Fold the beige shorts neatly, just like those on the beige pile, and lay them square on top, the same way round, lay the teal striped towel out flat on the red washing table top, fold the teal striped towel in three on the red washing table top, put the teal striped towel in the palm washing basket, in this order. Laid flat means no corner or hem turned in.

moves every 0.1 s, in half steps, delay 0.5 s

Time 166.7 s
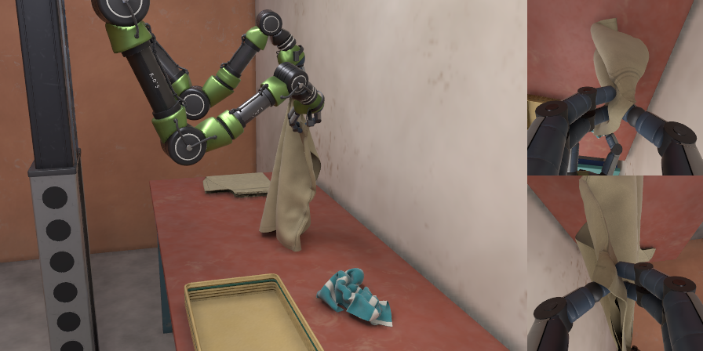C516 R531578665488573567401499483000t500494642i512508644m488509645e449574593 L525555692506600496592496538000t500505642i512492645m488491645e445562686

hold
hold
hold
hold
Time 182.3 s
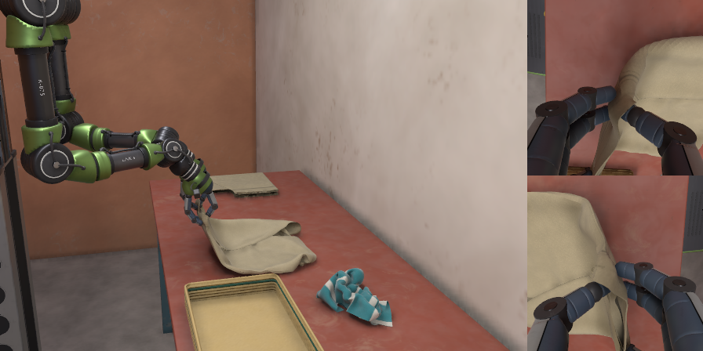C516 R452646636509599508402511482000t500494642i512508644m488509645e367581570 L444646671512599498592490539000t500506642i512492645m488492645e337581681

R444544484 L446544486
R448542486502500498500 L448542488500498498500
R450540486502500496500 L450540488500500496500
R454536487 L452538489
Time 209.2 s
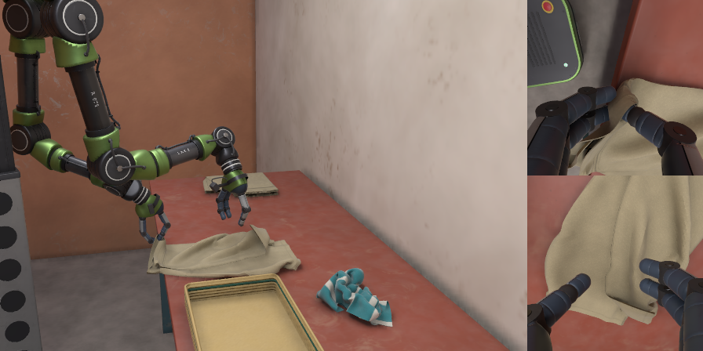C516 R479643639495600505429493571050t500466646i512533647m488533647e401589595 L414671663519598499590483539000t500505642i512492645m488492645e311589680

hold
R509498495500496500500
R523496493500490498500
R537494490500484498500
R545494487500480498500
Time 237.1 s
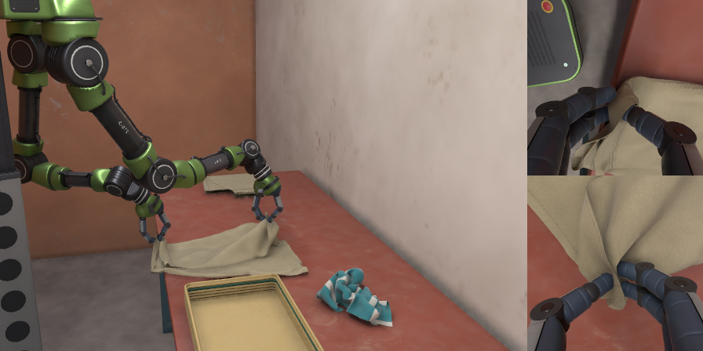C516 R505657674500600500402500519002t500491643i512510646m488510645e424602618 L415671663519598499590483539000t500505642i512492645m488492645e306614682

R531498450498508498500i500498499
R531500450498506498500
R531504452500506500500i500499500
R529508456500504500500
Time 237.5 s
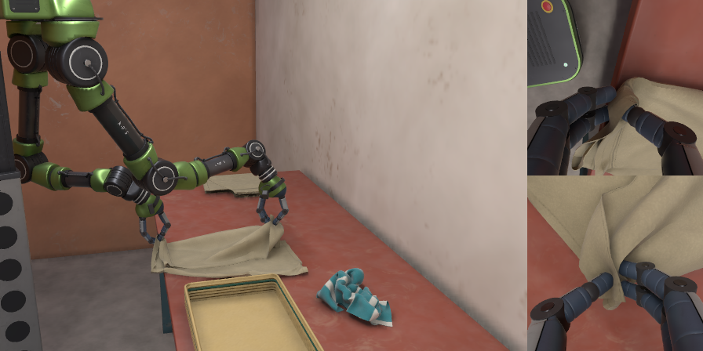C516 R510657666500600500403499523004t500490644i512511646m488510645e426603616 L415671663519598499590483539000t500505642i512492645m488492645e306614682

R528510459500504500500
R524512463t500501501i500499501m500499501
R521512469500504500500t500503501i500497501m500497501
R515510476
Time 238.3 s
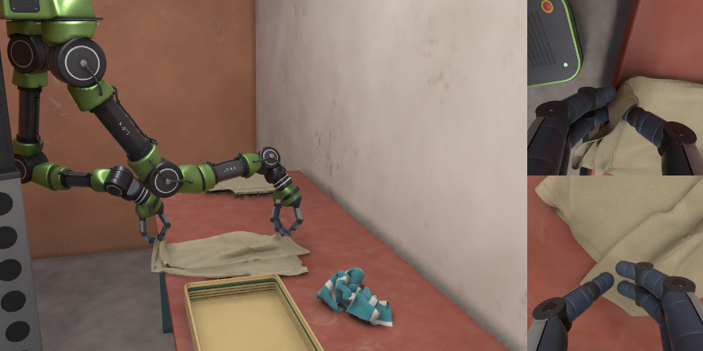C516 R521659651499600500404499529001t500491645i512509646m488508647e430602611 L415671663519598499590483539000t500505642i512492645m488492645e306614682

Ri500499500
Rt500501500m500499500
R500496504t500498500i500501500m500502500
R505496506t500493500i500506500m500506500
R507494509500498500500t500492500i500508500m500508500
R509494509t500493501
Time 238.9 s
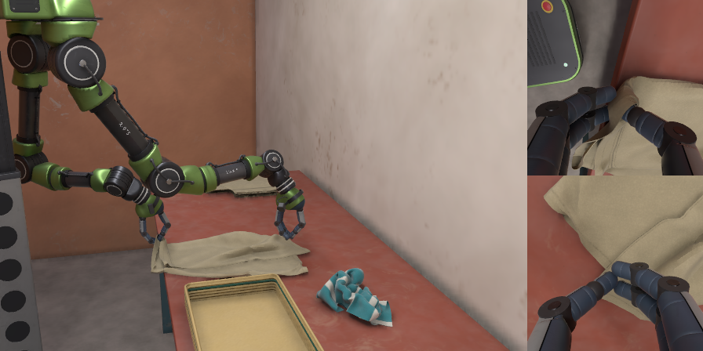C516 R522660649499600500405500530000t500494645i512505646m488505646e431602610 L415671663519598499590483539000t500505642i512492645m488492645e306614682

R511492511500498502500t500494501i500506501m500507501
R513492511500498502500t500494500i500507500m500507500
R513490513t500495500i500505500m500505500
R513492513500496500500t500494500i500506500m500506500
R514490515
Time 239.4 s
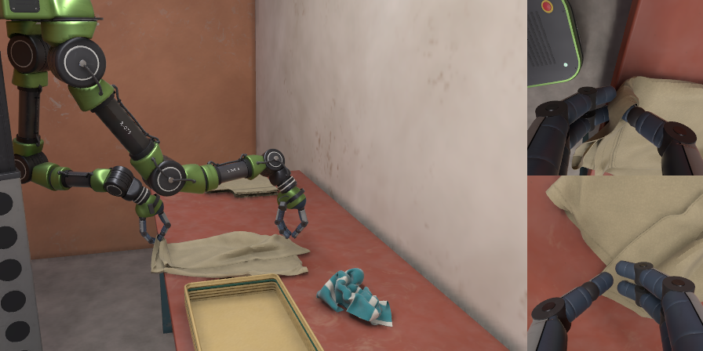C516 R524660650499600500404499529007t500487645i512512646m488511646e433601611 L415671663519598499590483539000t500505642i512492645m488492645e306614682

R514490515502496500500t500495500i500505500m500505500
R516490514
R516490514500498502500t500495500i500505500m500505500
R516492514500498502500i500504500
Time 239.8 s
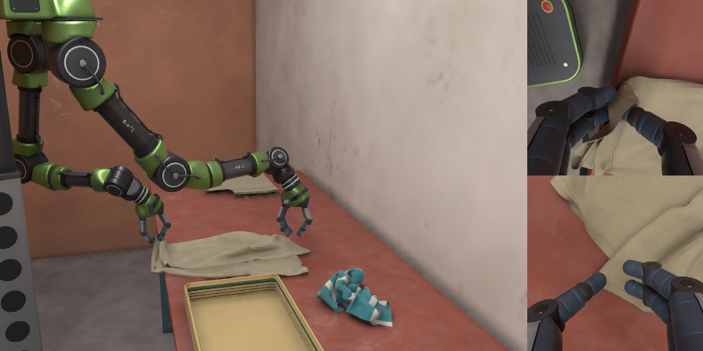C516 R526659652498600500404498528018t500482645i512517646m488517646e435599613 L415671663519598499590483539000t500505642i512492645m488492645e306614682

R514490515500496502500t500495500i500506500m500505500
R513490513i500504500m500504500
R511490511t500495500i500505500m500505500
R511492511500498500500m500504500
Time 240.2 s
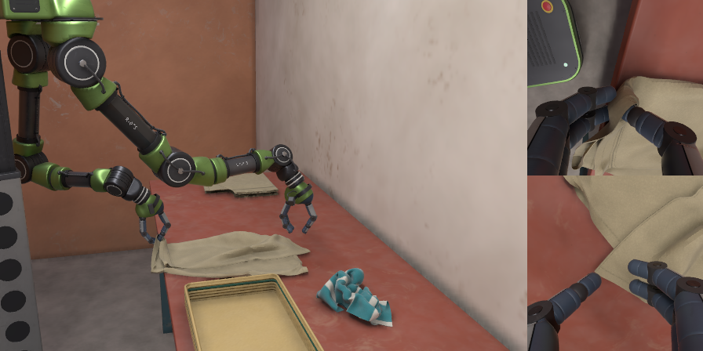C516 R529657655498600500403498526028t500477645i512522646m488522646e438596615 L415671663519598499590483539000t500505642i512492645m488492645e306614682

R509492509t500495500i500505500m500505500
R509494509502498500500m500504500
R505496506
hold
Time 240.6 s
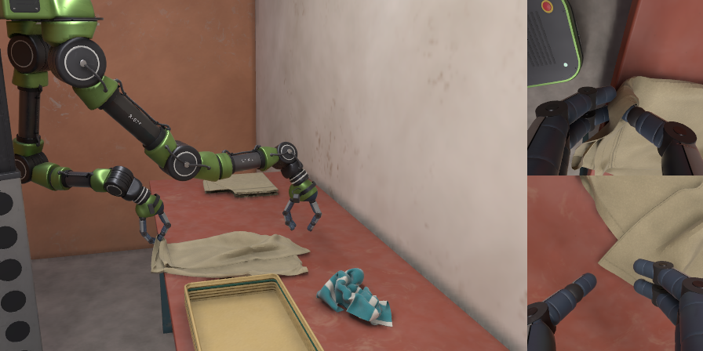C516 R532656658497600500403497524039t500472646i512527647m488527647e442592617 L415671663519598499590483539000t500505642i512492645m488492645e306614682

hold
hold
hold
hold
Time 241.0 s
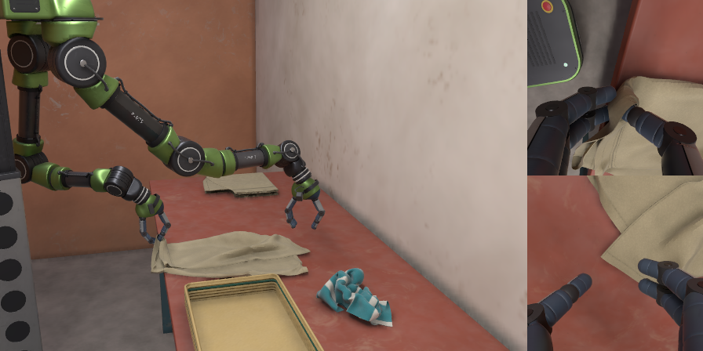C516 R534655660497600501403496523049t500467646i512532647m488532647e445589619 L415671663519598499590483539000t500505642i512492645m488492645e306614682

R498502500
R498510500e504508502 L498498500e500512500
R498518500e502520502 Le500524500
R498528498e502532502 Le500534500
R498534498e502536502 L498496498e502540500
R498540498e502540502 Le502544500
R498542500e502542502 Le504546498
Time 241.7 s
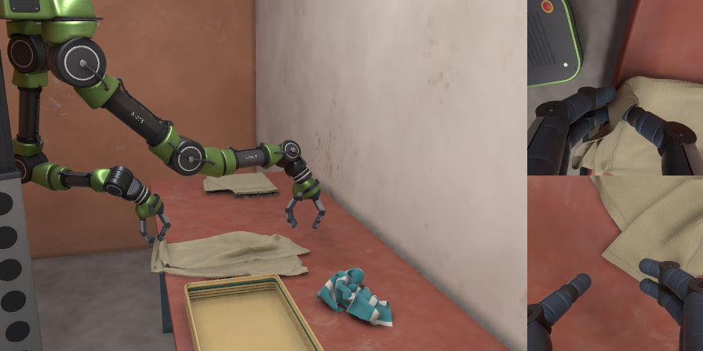C516 R534656660497600501403496523049t500466646i512533647m488533647e445589619 L415671663519598499590483539000t500505642i512492645m488492645e306614682

R498540500e502540502 Le504546498
R498536500e502536502 Le506542497
R498530498e502530502 L498500500e506534497
R498522498e502522502 Le504526498
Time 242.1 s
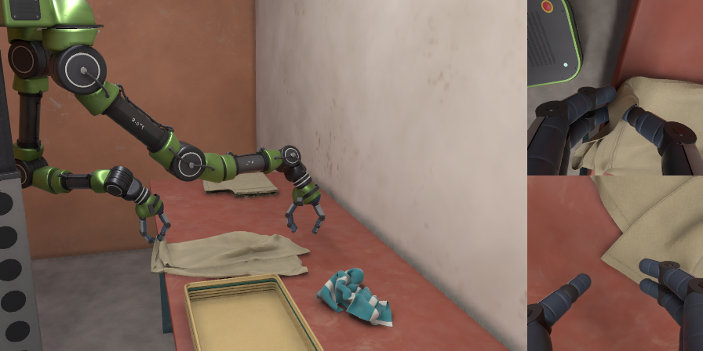C516 R534661660497600501403496523049t500466646i512533647m488533647e445596619 L415671663519598499590483539000t500505642i512492645m488492645e305621682

R498512498e502512502
hold
hold
hold
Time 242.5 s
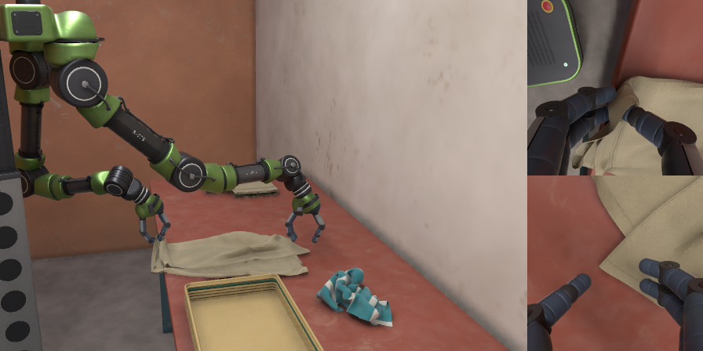C516 R534668660497600501403496523049t500466646i512533647m488533647e445602619 L414671663519598499590483539000t500505642i512492645m488492645e306627682

R498504500
R500510500
R500514500
R502518498
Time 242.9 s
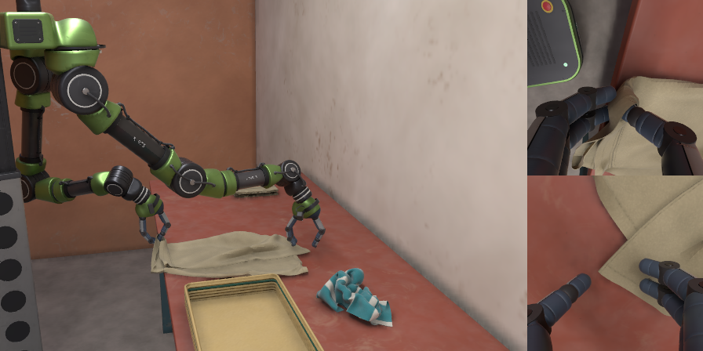C516 R534671660497600501403497523049t500466646i512533647m488533647e445605619 L415671663519598499590483539000t500505642i512492645m488492645e306630682

R502520498
R502520498
R502516498
R502512498
hold
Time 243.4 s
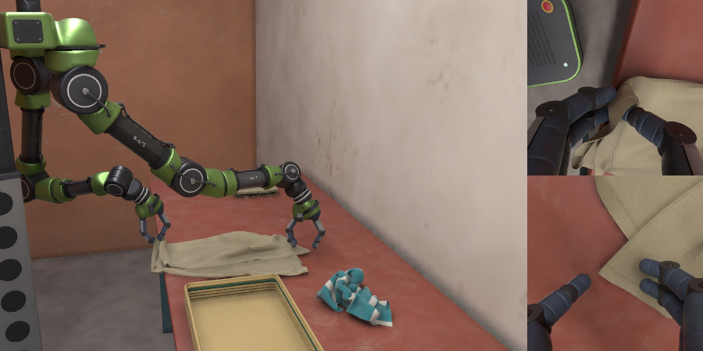C516 R535673660497600501403496523049t500466646i512533647m488533647e446604619 L415671663519598499590483539000t500505642i512492645m488492645e306630682

R498502498498498500500
hold
hold
hold
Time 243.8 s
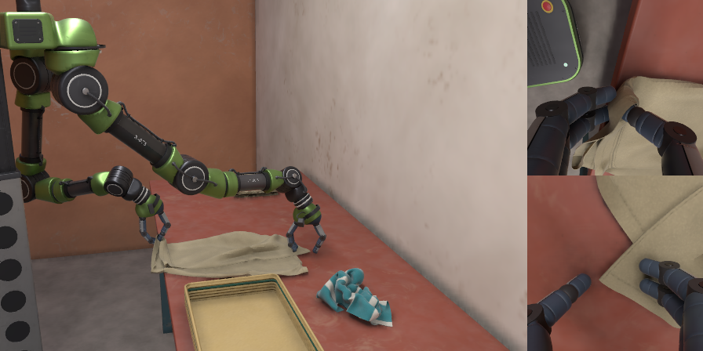C516 R535677660497600501403496523049t500466646i512533647m488533647e447603620 L415671663519598499590483539000t500505642i512492645m488492645e306630682

Rt500502500i500499500m500498500
R494502501502500502500t500507498i500495499m500495499
Rt500514497i500489498m500489498
R492502501t500516496i500487498m500488498
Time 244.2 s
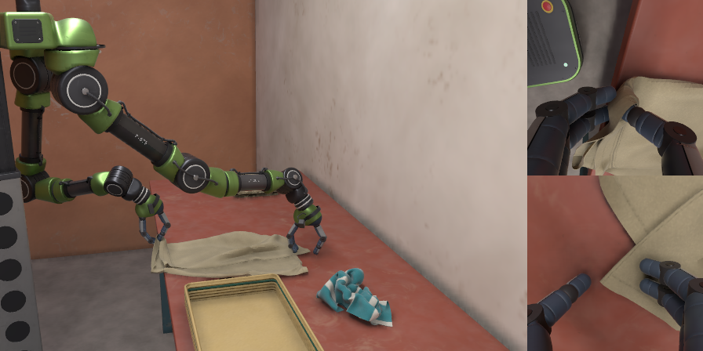C516 R536678660496600500403496522050t500466646i512533646m488533647e448602620 L414671663519598499590483539000t500505642i512492645m488492645e306630682

R492500499500500502500t500519495i500484497m500484497
Rt500515495i500485497m500486497
R494498501t500509498i500489498m500490498
R492498501t500503501i500495500m500496500
R492498501500500502500t500497503i500501501m500501501
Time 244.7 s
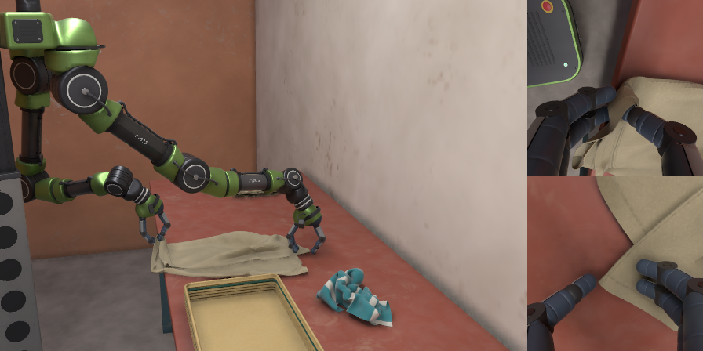C516 R535678660495600501403495522031t500478643i512526645m488525645e448602620 L414671663519598499590483539000t500505642i512492645m488492645e306630682

R492498501t500491505i500505503m500505503
R494496501t500488504i500508503m500508503
R492498501t500492504i500505503m500505503
R492498501t500496502
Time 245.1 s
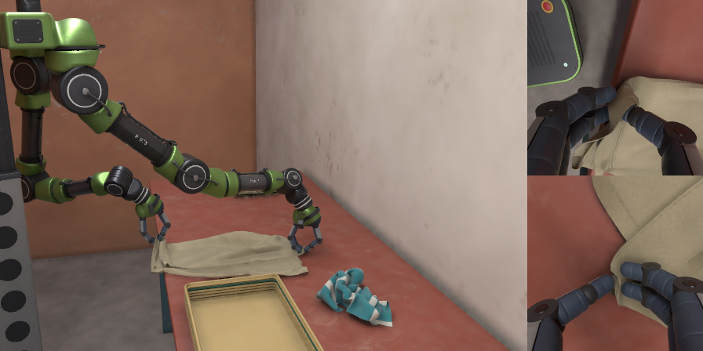C516 R534678660494600501403494522004t500491639i512513643m488512643e448602620 L415671663519598499590483539000t500505642i512492645m488492645e306630682

R492500501500500502500t500500501i500499501m500499501
R492502501t500504499i500496499m500496499
R492502501t500510496i500492497m500492497
R490502501500500502500t500517493i500487495m500487495
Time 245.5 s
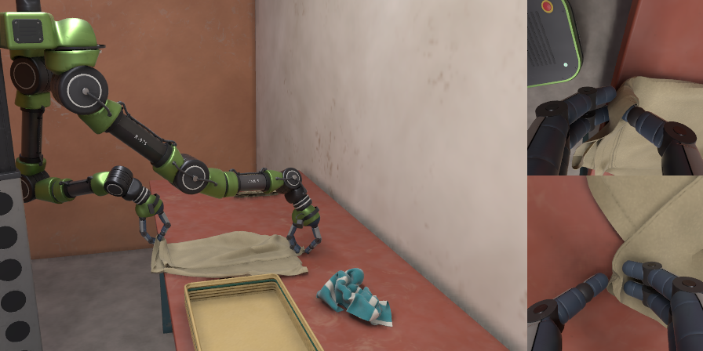C516 R533678660493600501403493522019t500482644i512518646m488518646e447603620 L415671663519598499590483539000t500505642i512492645m488492645e306630682

Rt500516493i500488495m500487495
R492498499500500502500t500515493i500487495m500487495
hold
R494498501t500512494
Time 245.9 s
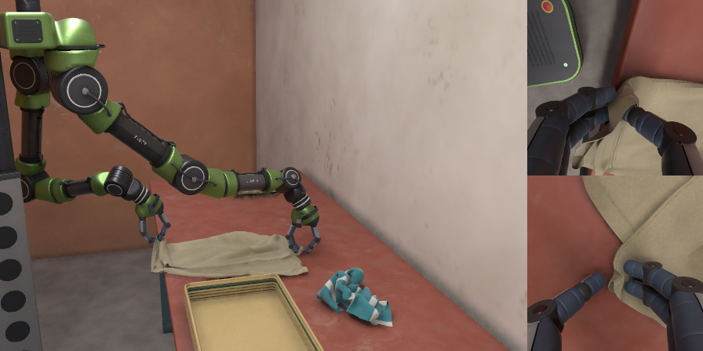C516 R532678660493600501403493523013t500484644i512515646m488515646e447603620 L415671663519598499590483539000t500505642i512492645m488492645e306630682

hold
Rm500489496
Ri500490496
hold
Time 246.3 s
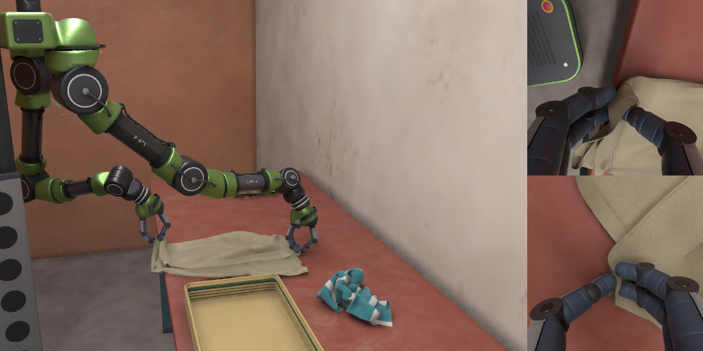C516 R531678661491600501403491523000t500493641i512508643m488508643e446604620 L415671663519598499590483539000t500505642i512492645m488492645e306630682

Rt500513494
Ri500490496
hold
R498498498i500489496m500488495
hold
R498498498t500514493
Ri500489495
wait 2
R496492500
R494484501500500498500
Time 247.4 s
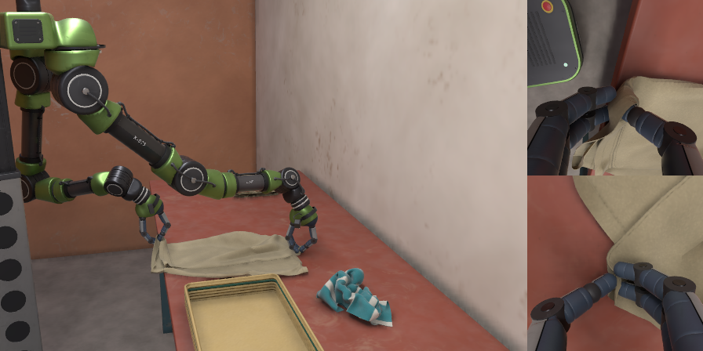C516 R531678661491600501403491523000t500493641i512507644m488508644e446604620 L414671663519598499590483539000t500505642i512492645m488492645e306630682

R492474501500500496500
R490470501499500494500
R490466503499500492500
R490464503499500492500
R490464503499500494500
R490466503497500494500
R490472501
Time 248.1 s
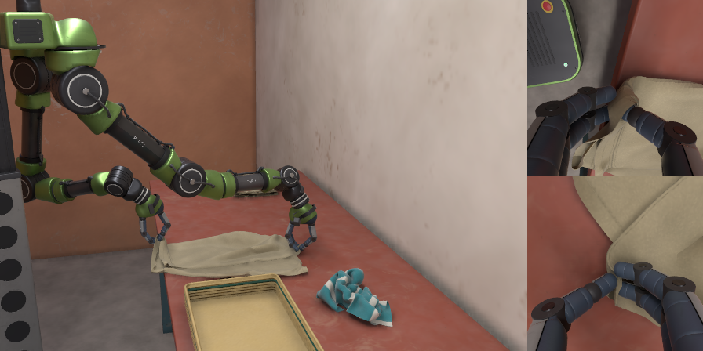C516 R531676661492600501403492523000t500493641i512507644m488508644e445605619 L415671663519598499590483539000t500505642i512492645m488492645e306630682

R492476501498500496500
R496484500
hold
hold
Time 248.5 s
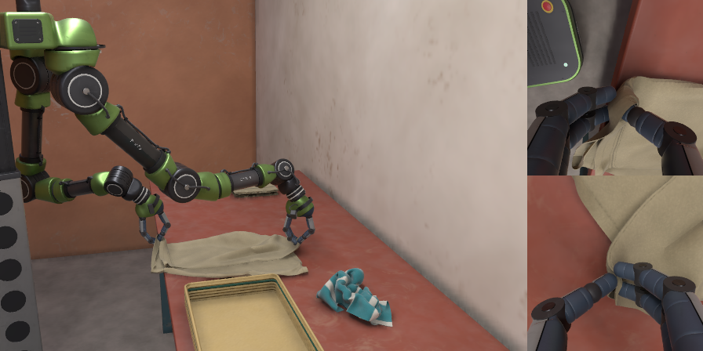C516 R529669661497600501403497523000t500493641i512507644m488508644e440609618 L414671663519598499590483539000t500505642i512492645m488492645e306630682

hold
R492486503
R487472506
R481458508
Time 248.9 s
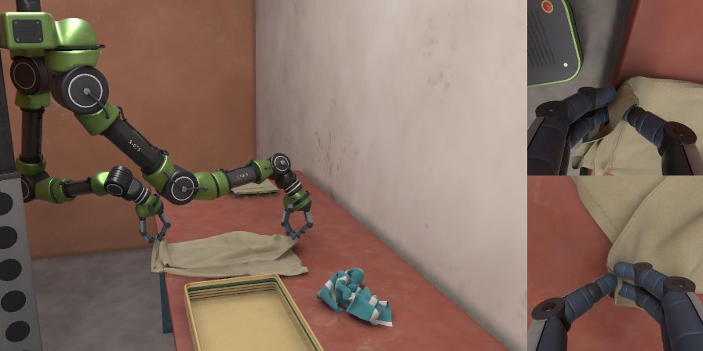C516 R528666662500600499403500523000t500494641i512507644m488508644e439610618 L414671663519598499590483539000t500505642i512492645m488492645e306630682

R475450511
R471442513
R467438514
R465432514
R461430514
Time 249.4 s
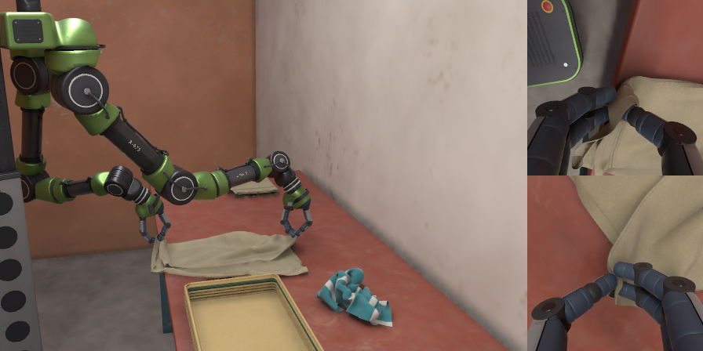C516 R527664662500600499403500523000t500494641i512507644m488508644e439610619 L415671663519598499590483539000t500505642i512492645m488492645e306630682

R457428515i500489495
R455428515500502500500
R455428513
R455430513500502500500
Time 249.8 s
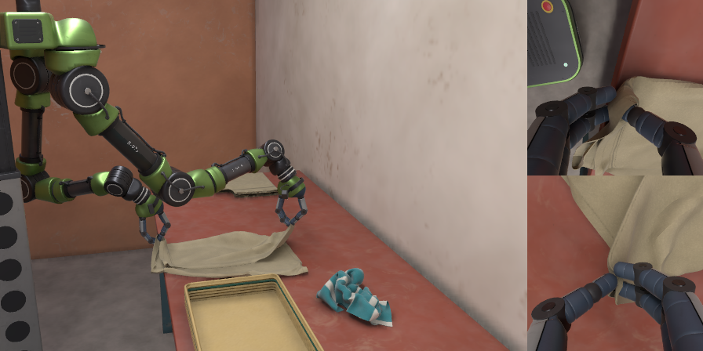C516 R522653665500600500403500523000t500494641i512507644m488508644e436612619 L414671663519598499590483539000t500505642i512492645m488492645e306630682

R455434511500504502500
R455438509
R457444509
R460448506500502500500
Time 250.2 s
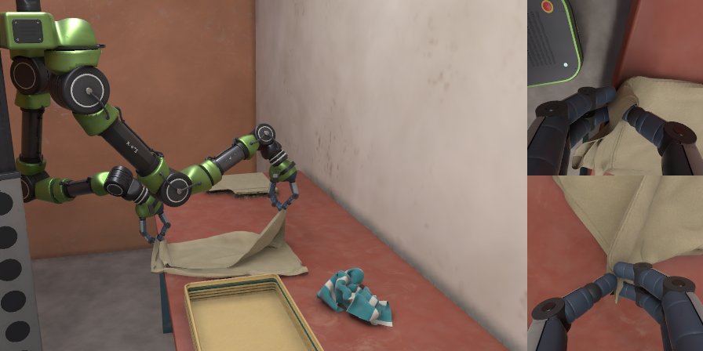C516 R515640668500600500403500523000t500494641i512507644m488508644e433612621 L414671663519598499590483539000t500505642i512492645m488492645e306630682

R466456506
R472464505
R482478502
hold
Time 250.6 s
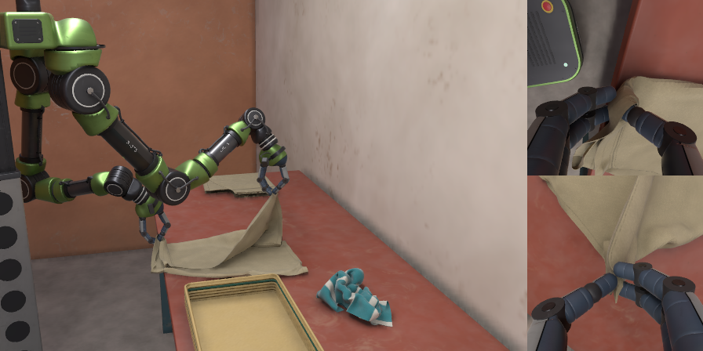C516 R507628670500600500403500525000t500494641i512507644m488508644e432612624 L414671663519598499590483539000t500505642i512492645m488492645e306630682

R496496500
hold
hold
hold
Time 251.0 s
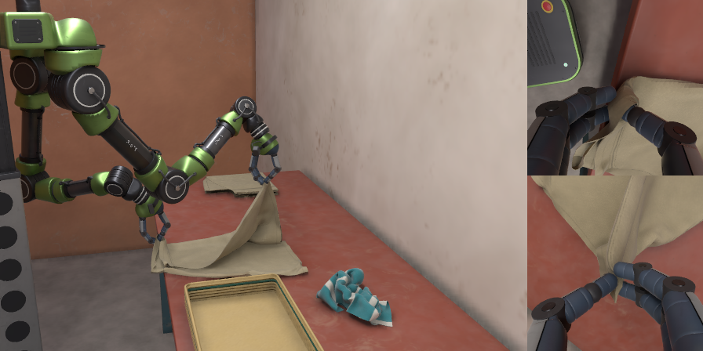C516 R502622671500600500403500526000t500494641i512507644m488508644e431612625 L414671663519598499590483539000t500505642i512492645m488492645e306630682

hold
hold
hold
hold
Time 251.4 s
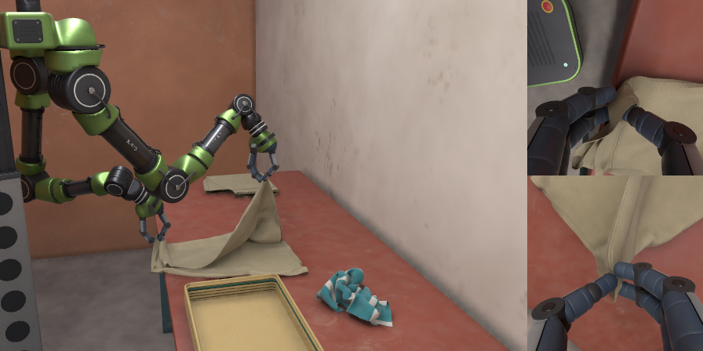C516 R501620671500600500403500526000t500494641i512507644m488508644e431611626 L415671663519598499590483539000t500505642i512492645m488492645e306630682

hold
R489484507
R480472518
R475462525
R477462527
R481466524
R486472522
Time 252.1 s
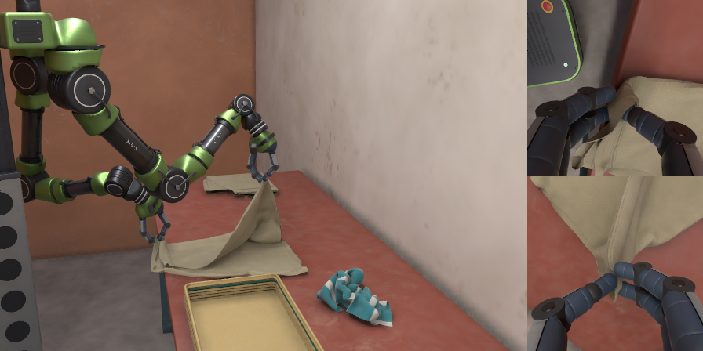C516 R501621671500600500403500526000t500494641i512507644m488508644e431611626 L414671663519598499590483539000t500505642i512492645m488492645e306630682

R495484513i500489495
R507496505
R526514497m500487495
R543528489500502500500
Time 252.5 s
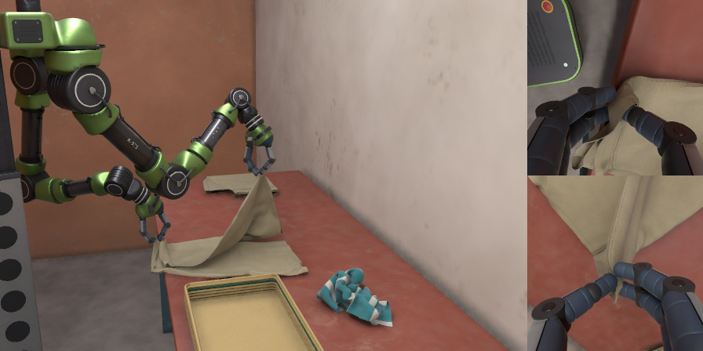C516 R497614676500600500403500526000t500494641i512507644m488508644e431609630 L414671663519598499590483539000t500505642i512492645m488492645e306630682

R544534479
R539532467500504500500t500514493
R531530456
R528528446500504500500
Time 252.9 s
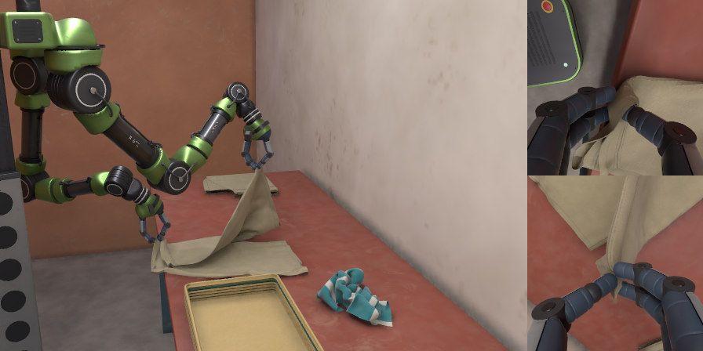C516 R497612678500600500403500526000t500494641i512507644m488508644e432607632 L414671663519598499590483539000t500505642i512492645m488492645e306630682

R527528441500504498500i500488495m500487494
R527528435500506498500
R528528430502506498500
R526530429500506500500t500515493
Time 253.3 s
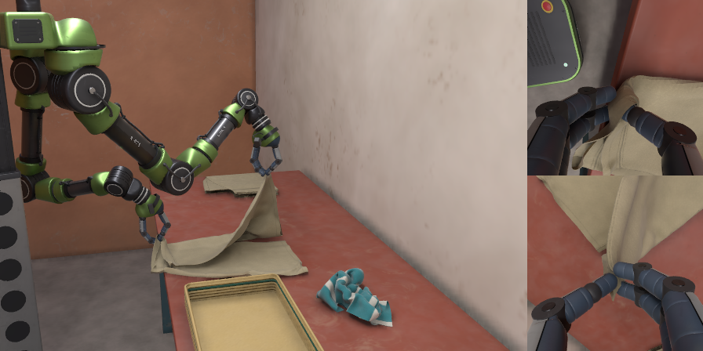C516 R504618675499600499404500527000t500494641i512507644m488507645e434607629 L415671663519598499590483539000t500505642i512492645m488492645e306630682

R526534431500506500500
R525536435500504502500
R525540439502504504500t500515492i500487494m500486494
R524544443502504504500
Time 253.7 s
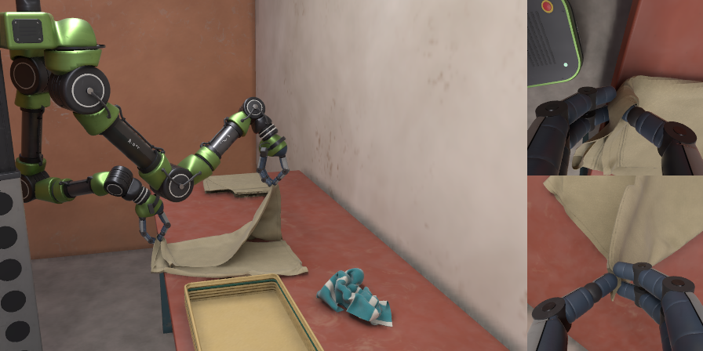C516 R510624664500600499405500530000t500494642i512507644m488507645e435611621 L414671663519598499590483539000t500505642i512492645m488492645e306630682

R522548443503506506500
R522550445503506506500
R522550447503506506500
R520552449503504506500
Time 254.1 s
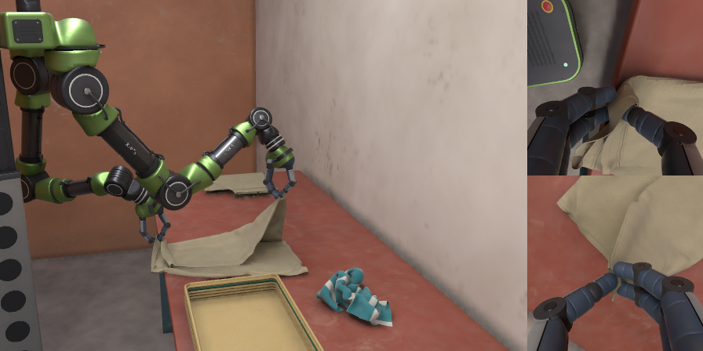C516 R515629653499600500406499533000t500494642i512507645m488508645e435614616 L414671663519598499590483539000t500505642i512492645m488492645e306630682

R517554454503504506500
R515554458503504506500
R514554464503504506500
R515552468503504506500
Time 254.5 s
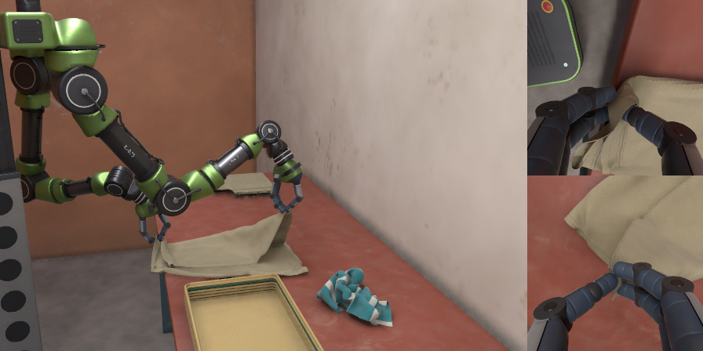C516 R519638643496600502407495536000t500494642i512507645m488508645e435616610 L415671663519598499590483539000t500505642i512492645m488492645e306630682

R511552471503504506500
R511550475503502506500
R509550475503502506500
R508550479503502506500
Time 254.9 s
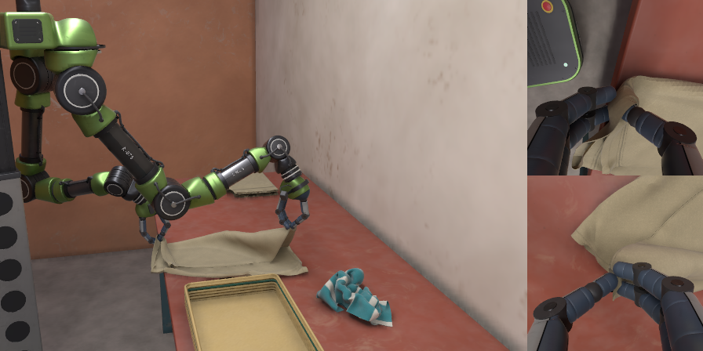C516 R523648634491600503408491538000t500494642i512507645m488508645e436617606 L415671663519598499590483539000t500505642i512492645m488492645e306630682

R506548481502502504500
R506544483502502504500
R504540485502502504500
R503538490502502504500
